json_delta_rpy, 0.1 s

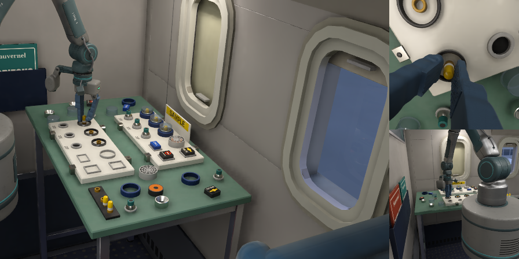R 436 163 46, -2 0 -100, -77 64 1, 17. Base. Camera -18 -1403 755, 47 78 -41, 88 -47 9

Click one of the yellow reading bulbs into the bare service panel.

{"arm": {"position": {"x": -0.8, "y": 1.0, "z": 0.3}, "rotation": {"roll": 0.2, "pitch": 0.0, "yaw": 0.0}, "grip": 0.30}}
